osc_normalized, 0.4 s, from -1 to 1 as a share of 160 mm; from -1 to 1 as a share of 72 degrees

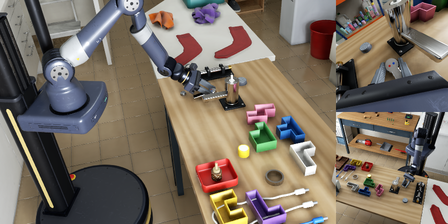R 611 227 823, 82 4 -57, 1 -100 -6, 37. Camera 778 -1106 1750, -22 77 -60, 98 19 -10

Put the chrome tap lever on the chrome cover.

[0.000, 0.003, 0.051, 0.000, 0.000, 0.000, 1.00]
